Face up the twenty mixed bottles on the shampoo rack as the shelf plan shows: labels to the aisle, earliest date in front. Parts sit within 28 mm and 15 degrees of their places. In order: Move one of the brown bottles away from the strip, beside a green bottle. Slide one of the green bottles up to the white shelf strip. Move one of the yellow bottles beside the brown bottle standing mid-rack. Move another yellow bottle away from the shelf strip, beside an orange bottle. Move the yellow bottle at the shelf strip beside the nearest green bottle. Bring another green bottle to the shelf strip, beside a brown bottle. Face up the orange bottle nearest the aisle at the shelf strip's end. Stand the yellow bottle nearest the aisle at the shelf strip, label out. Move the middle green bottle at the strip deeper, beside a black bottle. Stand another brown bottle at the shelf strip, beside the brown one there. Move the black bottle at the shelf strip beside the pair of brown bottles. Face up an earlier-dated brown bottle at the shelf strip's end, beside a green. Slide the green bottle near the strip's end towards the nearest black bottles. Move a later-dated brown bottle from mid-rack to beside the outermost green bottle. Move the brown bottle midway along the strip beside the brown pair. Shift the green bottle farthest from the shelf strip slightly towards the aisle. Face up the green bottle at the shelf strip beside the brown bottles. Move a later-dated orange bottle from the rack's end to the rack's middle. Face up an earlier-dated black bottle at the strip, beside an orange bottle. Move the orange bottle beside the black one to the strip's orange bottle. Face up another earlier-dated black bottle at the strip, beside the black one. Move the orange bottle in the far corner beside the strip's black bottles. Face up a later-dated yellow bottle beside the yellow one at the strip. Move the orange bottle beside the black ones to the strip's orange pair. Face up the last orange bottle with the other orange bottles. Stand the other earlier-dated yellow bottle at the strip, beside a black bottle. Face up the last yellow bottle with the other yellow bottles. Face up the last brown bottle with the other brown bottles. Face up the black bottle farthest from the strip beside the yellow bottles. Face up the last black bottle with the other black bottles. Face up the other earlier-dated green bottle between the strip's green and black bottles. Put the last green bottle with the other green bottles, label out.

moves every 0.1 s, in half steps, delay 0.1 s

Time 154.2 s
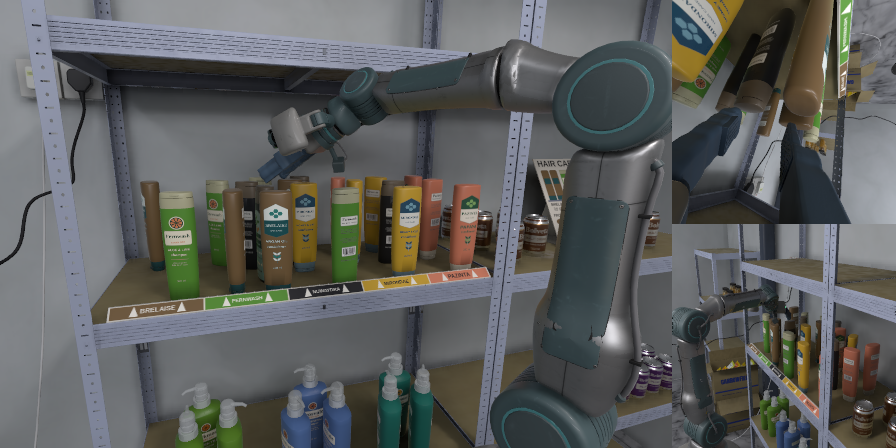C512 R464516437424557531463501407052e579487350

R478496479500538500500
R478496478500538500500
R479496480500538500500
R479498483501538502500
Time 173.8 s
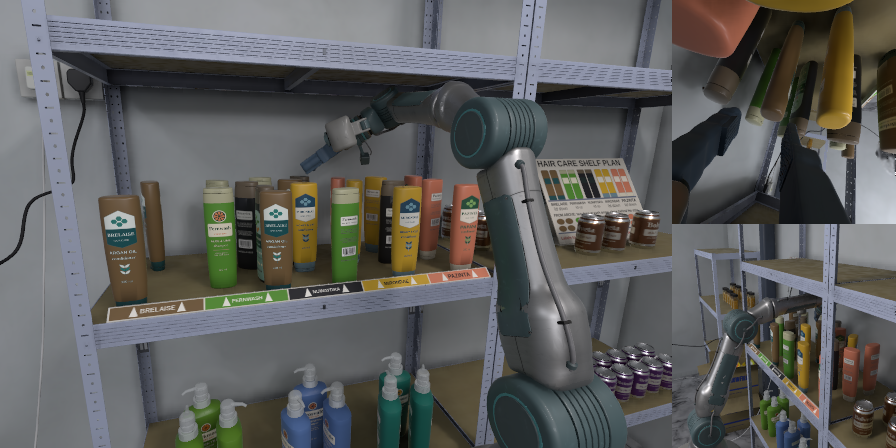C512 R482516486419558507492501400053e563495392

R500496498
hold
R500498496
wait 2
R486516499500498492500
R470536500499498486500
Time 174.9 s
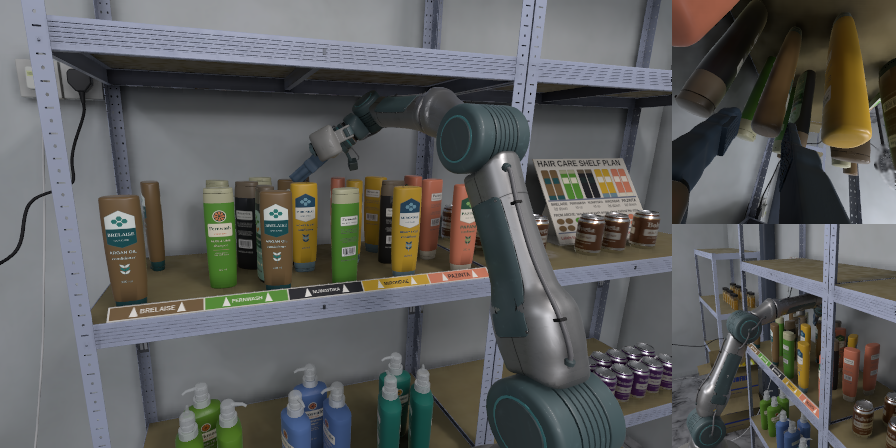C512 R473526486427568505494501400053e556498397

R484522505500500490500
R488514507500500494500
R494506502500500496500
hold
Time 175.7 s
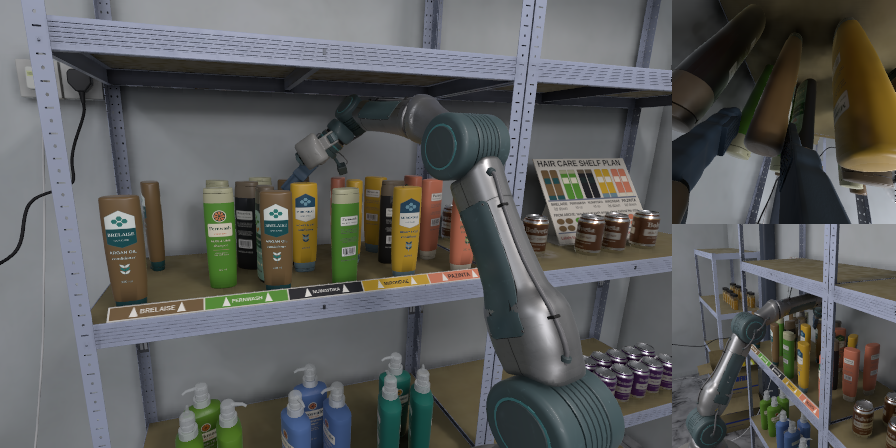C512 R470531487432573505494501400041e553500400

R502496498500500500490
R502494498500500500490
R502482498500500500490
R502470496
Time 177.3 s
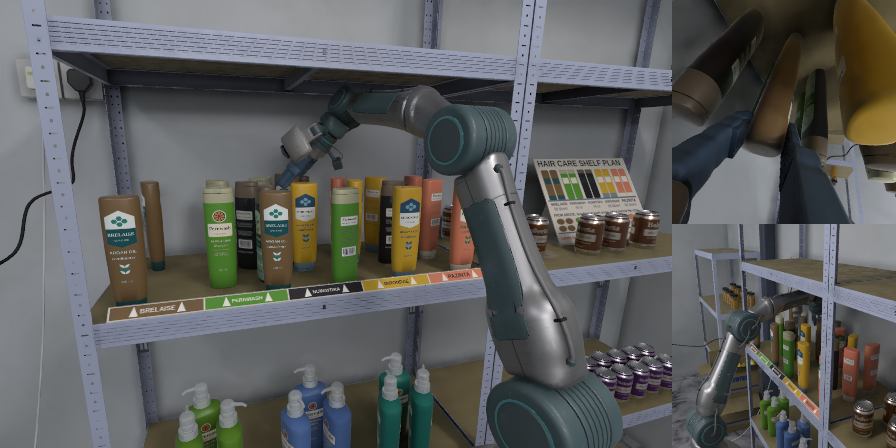C512 R466527489436574523466499406039e553496391

R497494499500540500500
R504496500500540500500
R515494502500538500500
R535494507500538500500
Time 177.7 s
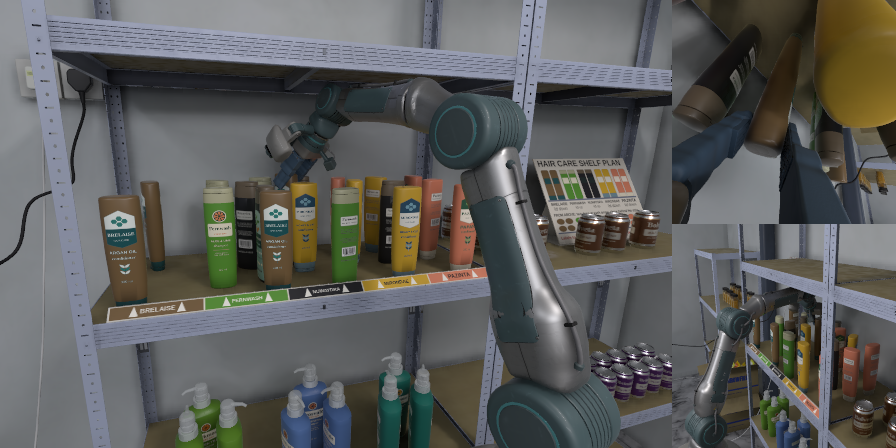C512 R466527489445574540440499420039e554494385

R556494511500536500500
R572496509503528500500
R578494504503520500500
R567494492500514500500
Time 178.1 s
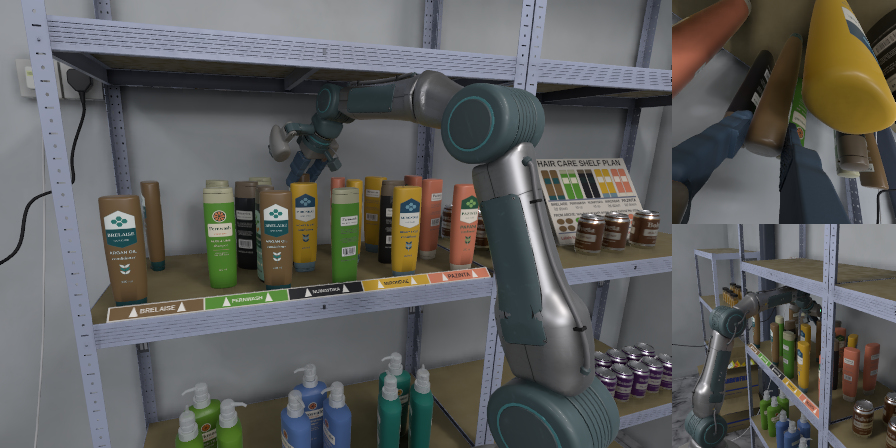C512 R477527491456573552423499436039e559491378

R552496483498510499500
R541498473
R534496468500504500500
R533494465500506500500
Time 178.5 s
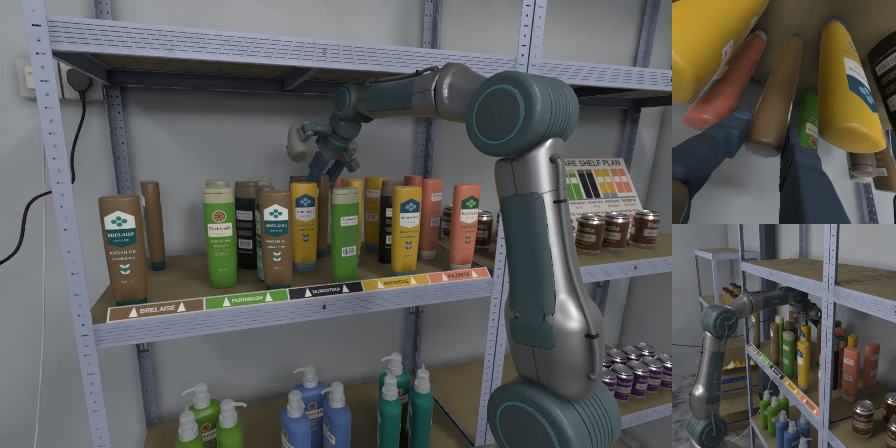C512 R488527487459573554420499440039e564489371

R531496463
R529496462501504498500
R528496459500506500500
R529496457498506499500
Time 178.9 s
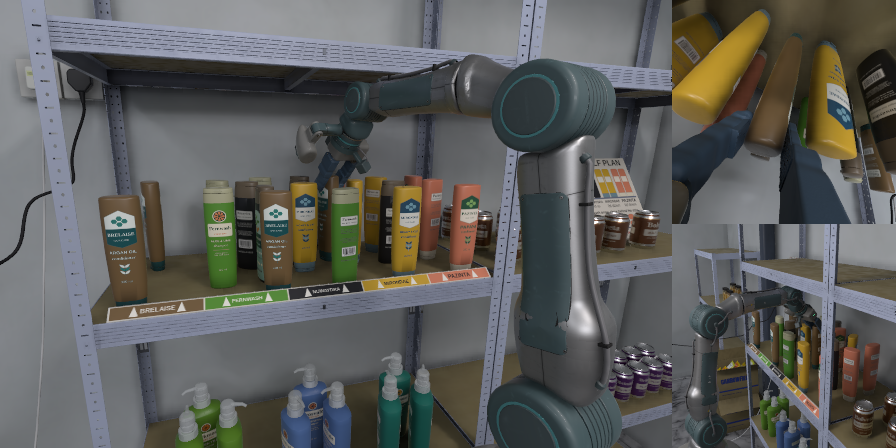C512 R494527480461573556417499444039e570487363

R529496459498506499500
R531496463500506500500
R535496463500506500500
R546496470500508500500
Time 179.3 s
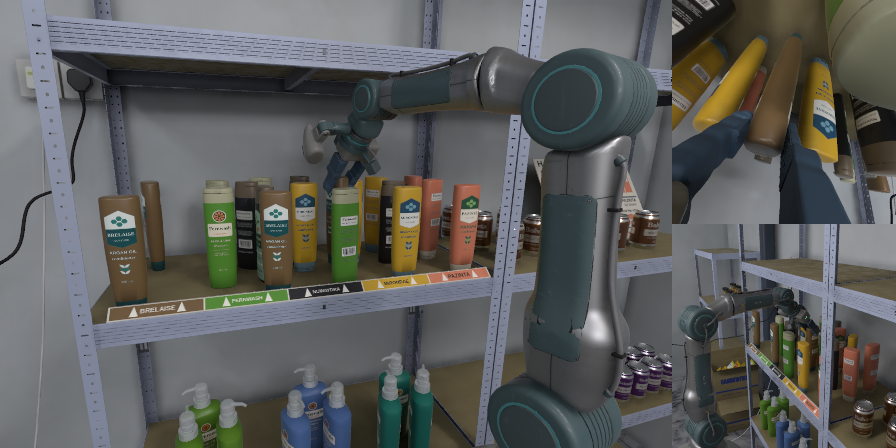C512 R499527472463573557415499447039e575487354

R556496480501512498500
R573496493501514498500
R587496504500516500500
R590494513500516500500
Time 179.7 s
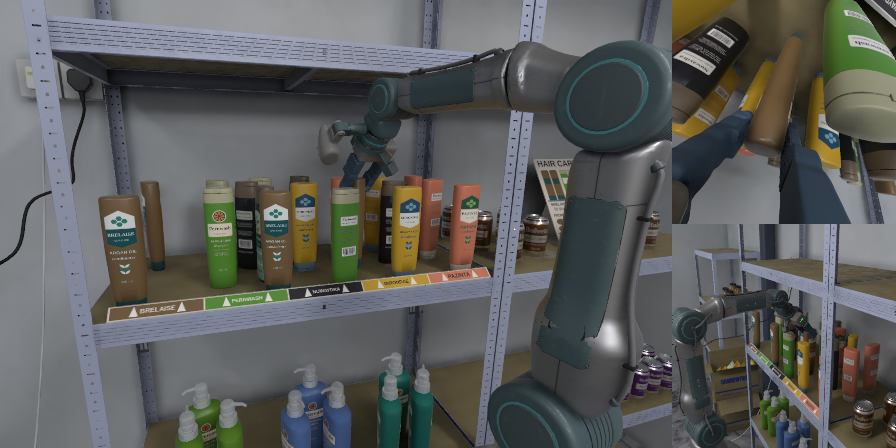C512 R512527469469573560411499455039e579487347

R585496516501516498500
R576496515501512498500
R566496514501510498500
R558496511
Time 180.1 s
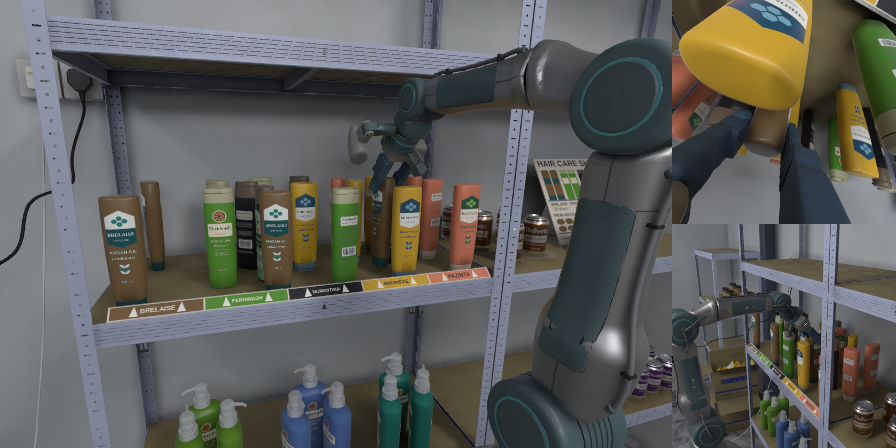C512 R529527472474573563407499463039e579488343

R552496510500504500500
R550496509
R548496508501502498500
R547496503
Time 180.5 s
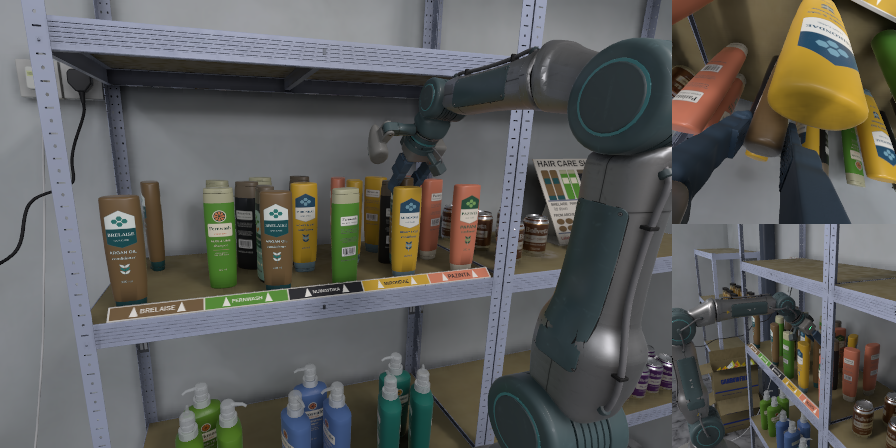C512 R540527475476573563406498466039e578488342

R546496497
R543494485
R538492475
R531484466
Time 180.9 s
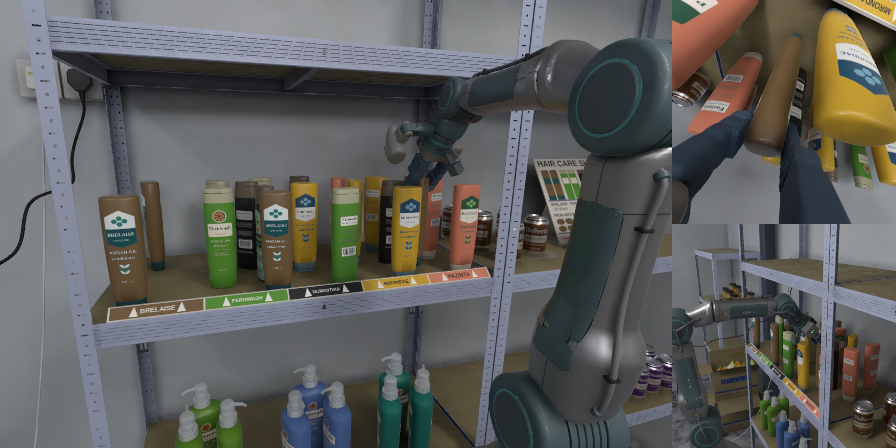C512 R549527474476573564406499466039e577488339

R524478462
R522478455500498500500
R521482450
R519486445
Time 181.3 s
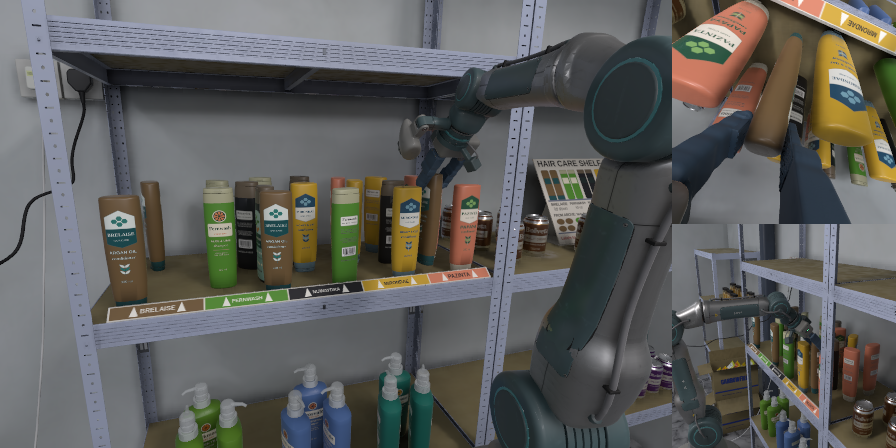C512 R554523466475573563406499465039e576490330

R515492444
R512496443501498498500
R506498441
R488496434
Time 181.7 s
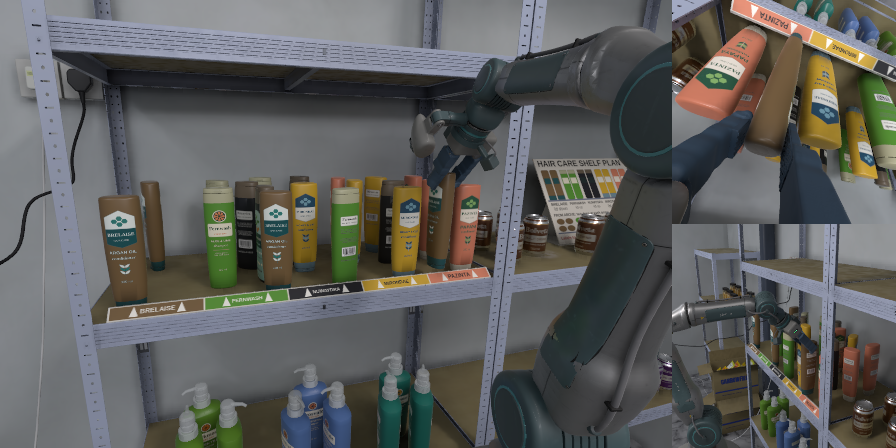C512 R557523454475573564407499464039e576493319

R467496428498498499500
R442496431
R420496440
R404496448499496502500
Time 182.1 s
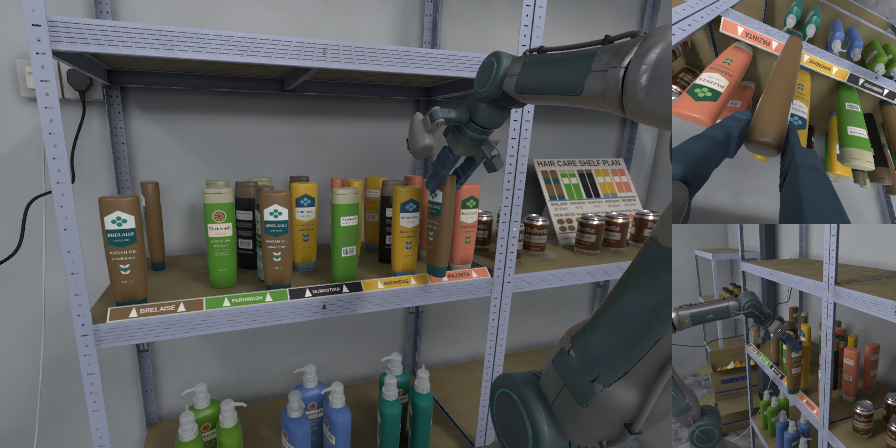C512 R549523440476574563407500464039e588498311

R397496456499494502500
R394498463499492502500
R391498465499490502500
R389498465499490502500
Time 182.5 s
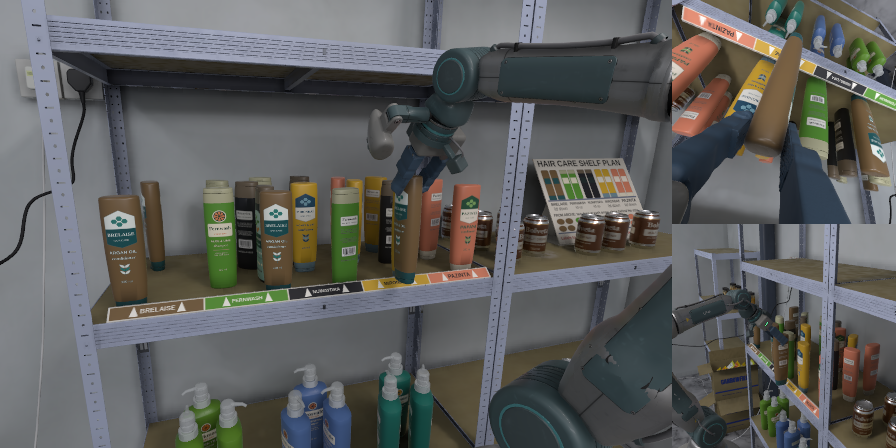C512 R527522431474573562408500461039e604496323

R391496466499488502500
R391498464499486502500
R391498464500486500500
R392498462500486500500
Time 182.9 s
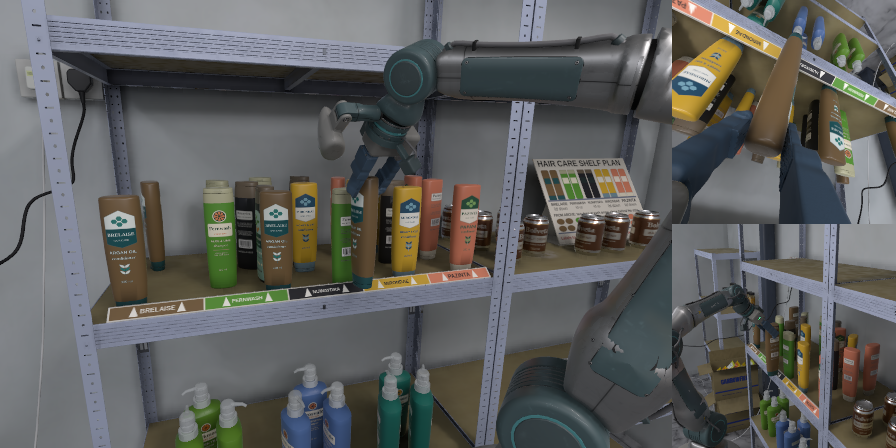C512 R505522424468573560411499454039e603492339

R392498461500484500500
R394498459499480502500
R394498460499478502500
R393498462500476500500
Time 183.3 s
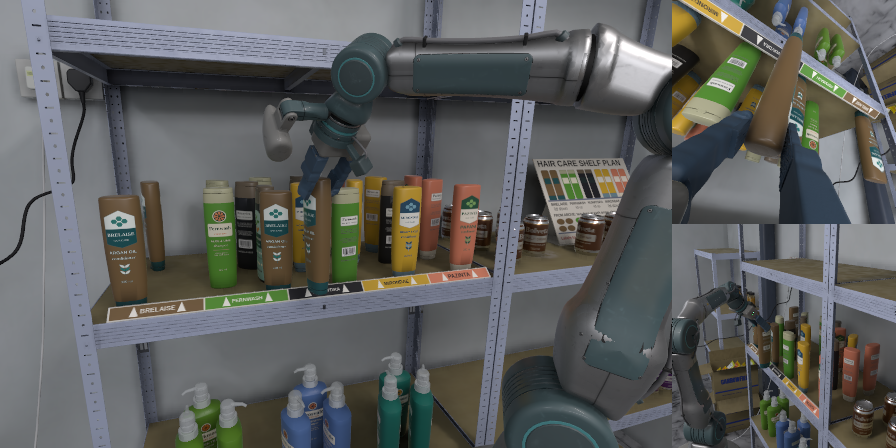C512 R482522416461573556417499444039e592489348

R392498467500476500500
R392496480500474500500
R392496496500472500500
R393498513501468501500
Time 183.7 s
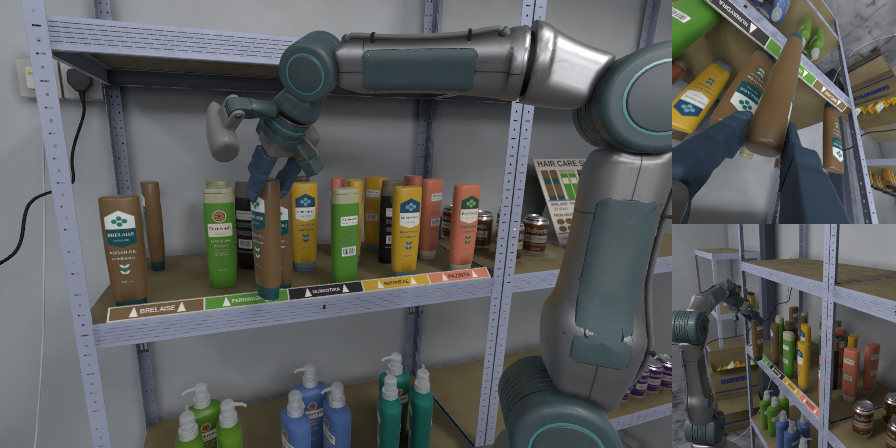C512 R459522411453574548428500430039e577487354

R397498526501464501500
R404496530501460502500
R410494531501460502500
R420494528501460502500
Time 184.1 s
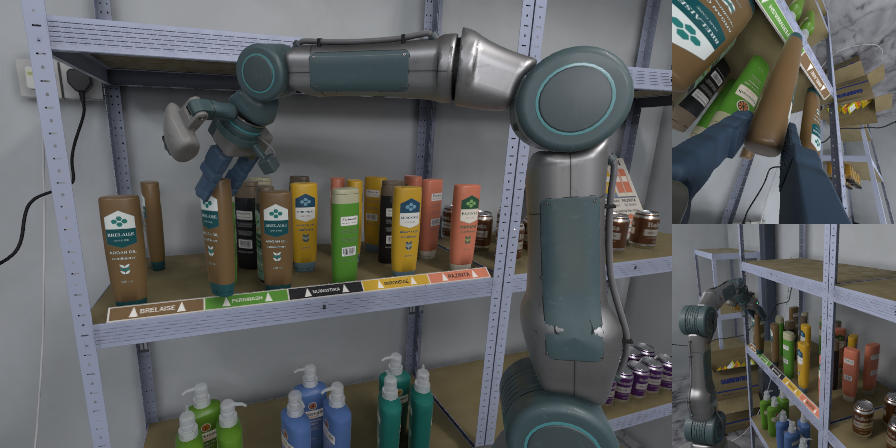C512 R437523416442574534449499414039e560488360

R431496524501460502500
R452504516501460502500
R471510507501460502500
R485508500501460502500
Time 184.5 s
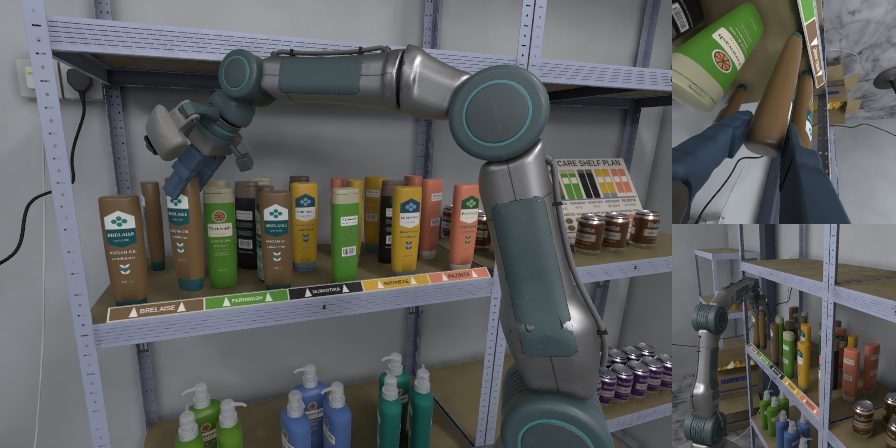C512 R424524419435574515476499403039e549491368

R491502496502464502500
R495498497502478500500
hold
hold
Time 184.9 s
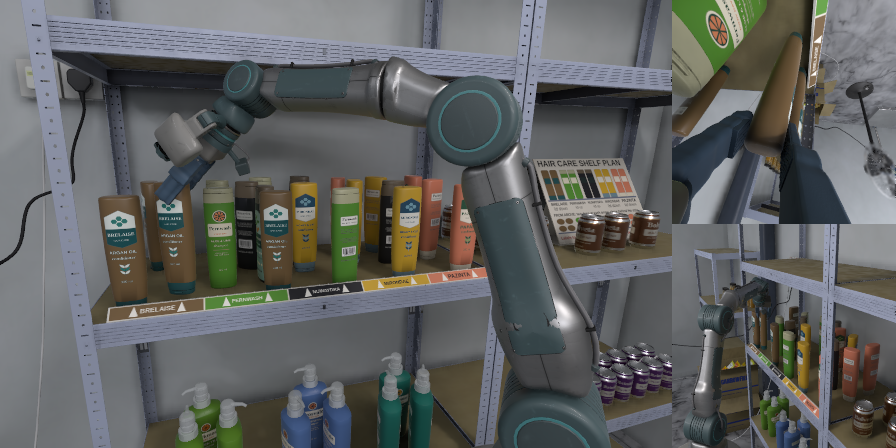C512 R421525419433574502496499400039e546492371

R506496500500500502500
hold
hold
hold
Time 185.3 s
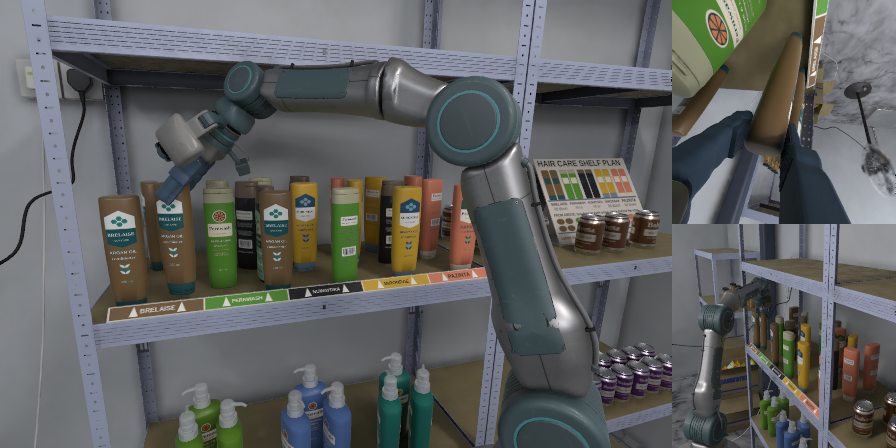C512 R422525419432574502496499400039e546492371

hold
hold
R504494500
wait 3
R494502510502484500500
R485506525502468500500
R482508546500462500500
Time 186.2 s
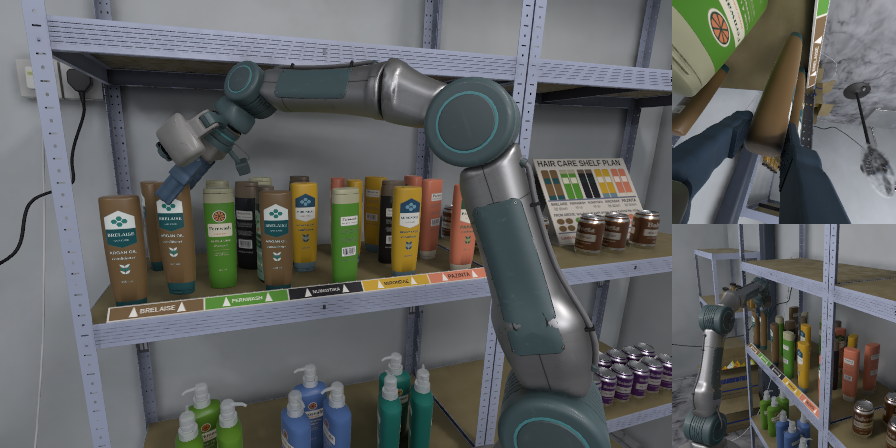C512 R421526421433574497504500400039e542495375

R488500555500466500500
R499498550500476500500
R507502536502484502500
R508506518501492502500
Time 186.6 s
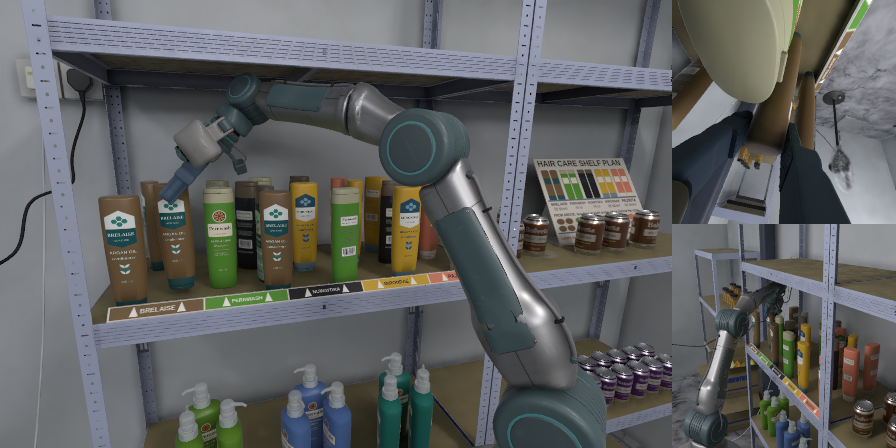C512 R418527432435574482526499403038e533502387

R507508506
R502510499
R502508499
R502502499
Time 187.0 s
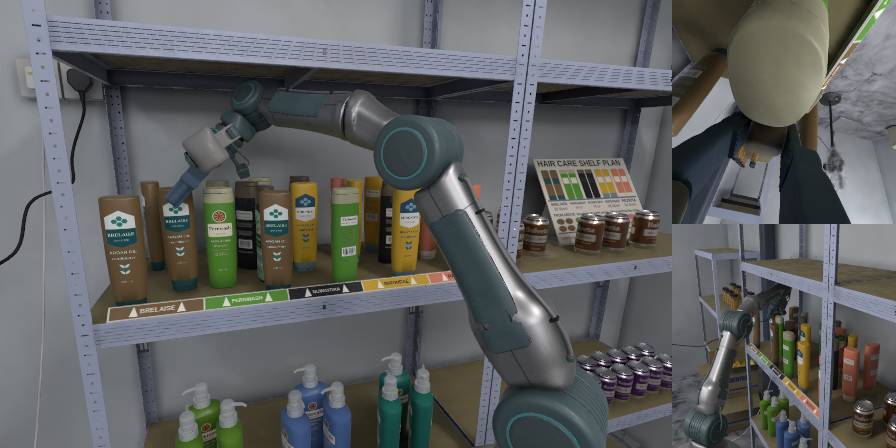C512 R419530433435574481528499404038e533502387

R504498499
hold
hold
hold
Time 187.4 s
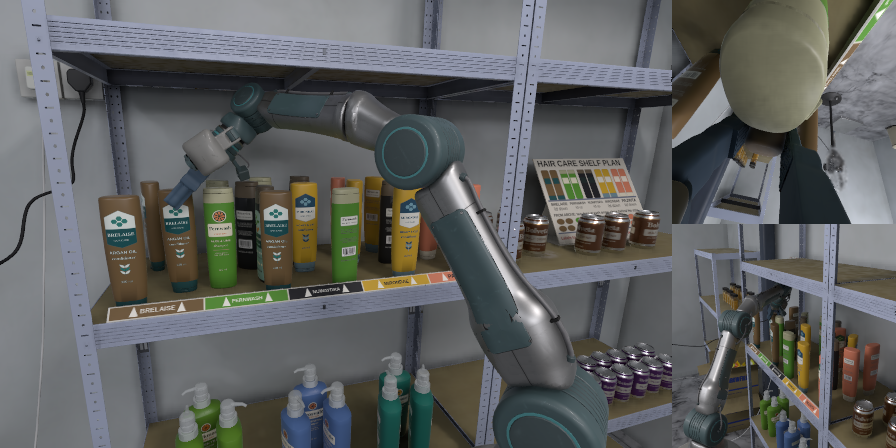C512 R419530433435574481528499404038e533502387

R503500497500500500515
R504500495500500500507
hold
hold
R503498497
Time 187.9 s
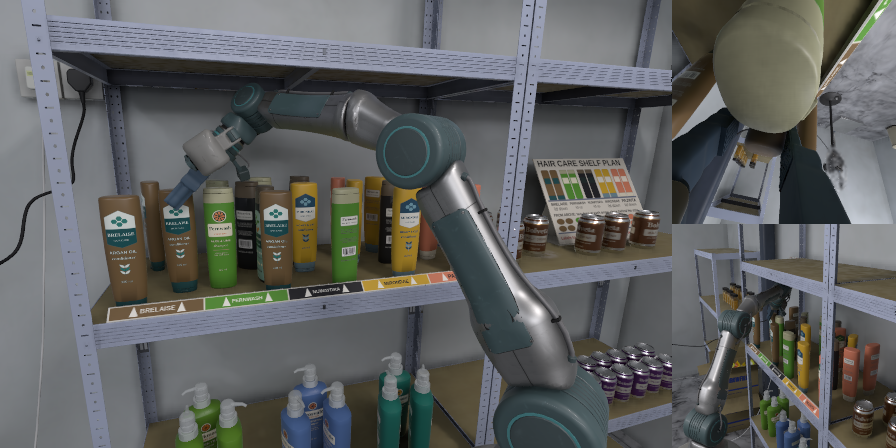C512 R419530433435574481528499404046e533502387

hold
hold
hold
R514482502498500506500
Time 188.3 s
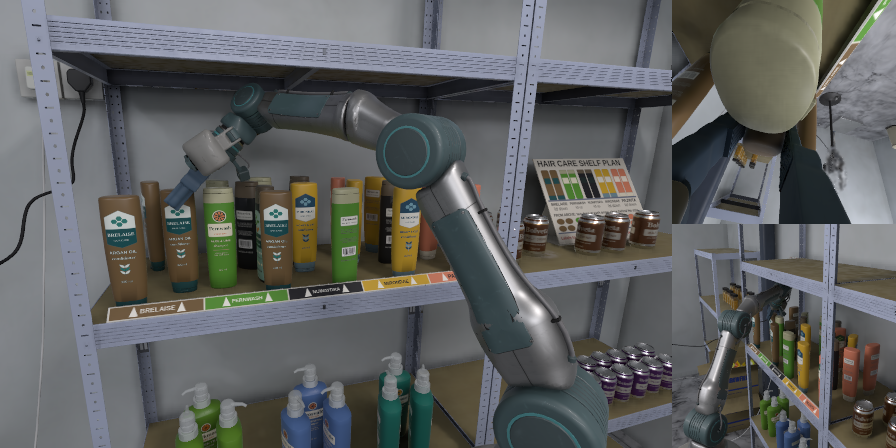C512 R419531433435574481528499404045e533502387

R528464506498500514500
R537452508497500518500
R537452508496500520500
R537454509496500520500
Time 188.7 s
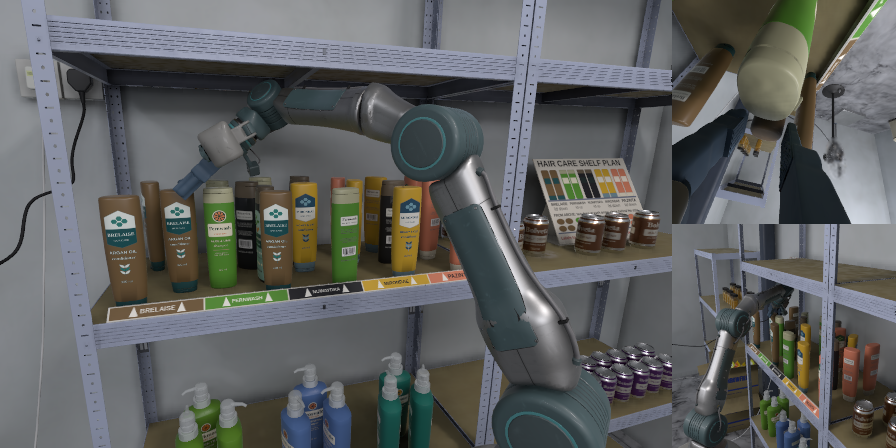C512 R425523434427565479528500404045e541498385

R542456506495500517500
R552466501496502511500
R563480498498504508507
R579488492499506504500
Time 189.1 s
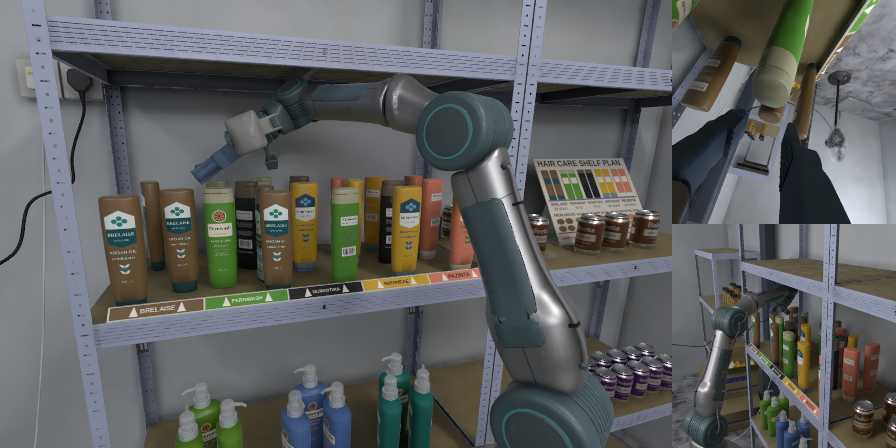C512 R435516435421558479526501403045e550493380

R593494489500506500500
R599496487502508499500
R601498487500508500500
R602498487500508500500
